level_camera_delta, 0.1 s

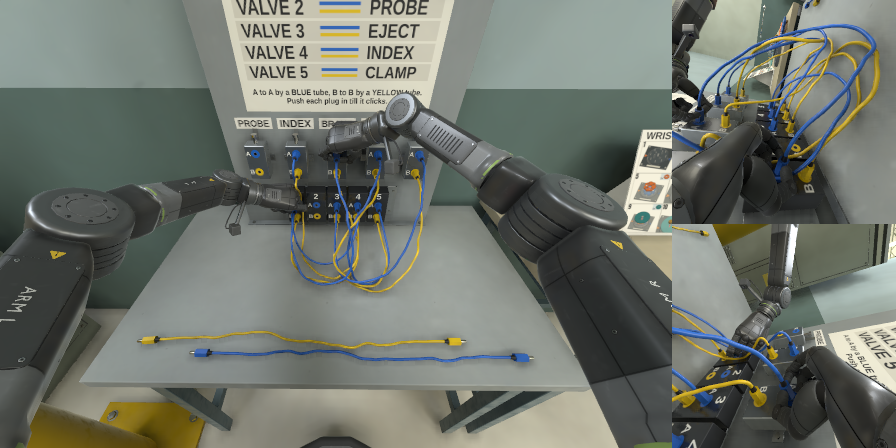R 0 299 598, -20 79 58, -98 -20 -6, 2, tips 19 35 106, 19 59 108, 6 45 63, -10 43 56, -22 42 51. L -122 463 592, 26 76 59, -97 20 17, 2, tips 20 -35 106, 18 -58 108, 6 -45 62, -10 -43 56, -22 -42 50. Base. Head 0 38. Camera 561, 0 66 75, 100 0 0

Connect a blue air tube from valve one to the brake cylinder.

R502501503500501500498t501511495i502488494m500500500r500500500l501500499 L498499505498499500498t500480488i504520487m500500501r500500501l499500500 B500500500
